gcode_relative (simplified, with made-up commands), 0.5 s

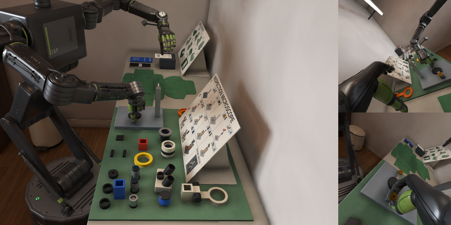R 394 89 62, 0 -1 -100, -50 86 -1, 18, tips 14 30 124, 23 62 125, 7 64 125, -10 43 56, -22 42 51. L 358 430 275, 32 -38 -87, -55 67 -50, 96, tips 15 12 123, 21 -106 124, 4 -106 125, -13 -107 122, -28 -104 102. Base. Camera 998 -788 778, -37 76 -54, 88 47 6

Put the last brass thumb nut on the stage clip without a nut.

T1 G91 G1 X-0.3 Y0.7 Z-3.0 A0.0 B0.0 C0.0 S3.1
T1 M100 (thumb) 0.9 1.8 -1.0
